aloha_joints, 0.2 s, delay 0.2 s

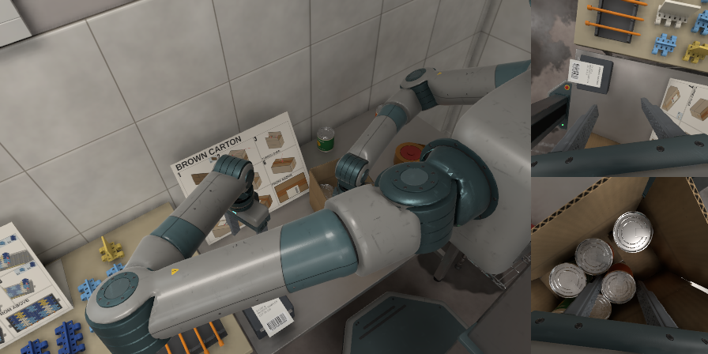R joints 60 3 -105 106 57 -84 72, 354 100 74, 0 0 -100, -61 80 1, 69. L joints 77 80 -96 135 75 -78 -13, 384 403 243, 0 0 -100, 94 35 0, 88. Torso joints 871. Base. Camera -115 560 1077, 59 -27 -76, -52 -85 -10
[1.337, 1.400, -1.667, 2.356, 1.301, -1.369, -0.232, 0.69, 1.048, 0.044, -1.833, 1.856, 0.987, -1.468, 1.262, 0.54, 0.871, 0.000, 0.000, 0.000]

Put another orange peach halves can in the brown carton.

[1.338, 1.401, -1.667, 2.357, 1.302, -1.370, -0.232, 0.69, 1.129, 0.042, -1.746, 1.974, 1.090, -1.570, 1.320, 0.54, 0.871, 0.000, 0.000, 0.000]
